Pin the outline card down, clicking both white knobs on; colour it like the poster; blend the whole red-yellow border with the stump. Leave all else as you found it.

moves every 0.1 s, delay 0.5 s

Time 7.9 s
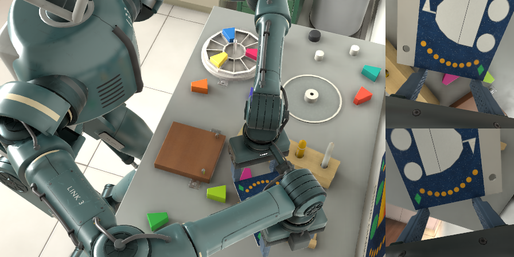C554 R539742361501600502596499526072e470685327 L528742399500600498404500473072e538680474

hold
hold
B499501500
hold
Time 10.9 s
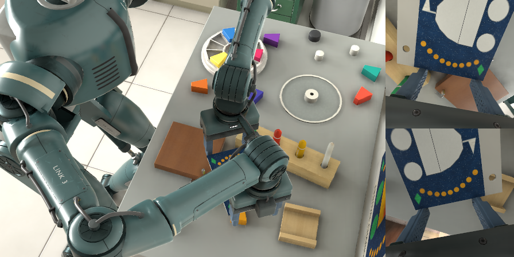C554 R528741375500600502597500526072e463685336 L518741414500600499404500474072e535678488

R461488538503515500500 L480486518496516501500
R460497540503516499500e494493498 L478495519496516501500
R462506540504516499500e497496499 L477504518496516501500
R465516538504516499500e502500501 L479514515496516501500
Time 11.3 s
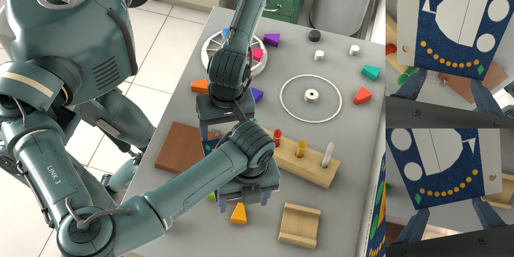C554 R520734380500600502599499513072e459681334 L514734420500600499401500486072e536674494

R469523535504516498500e505504502 L481521511496516502500
R476523530504514498500 L484522506496514502500
R483519526504511498500 L486519502496511502500
R490514521504509497500 L489513498496509502500
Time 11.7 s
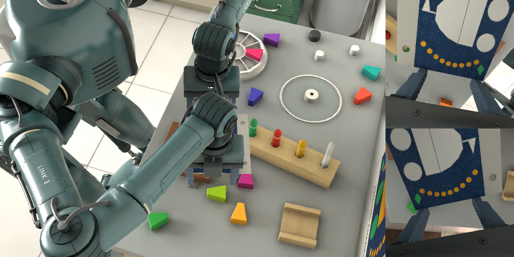C554 R503730392500600501600500492072e456678333 L507730432501600499400501507072e537674502

R496508517504506497500 L491507495496506502500
R502503513 L493503492
R505500511
R506499510
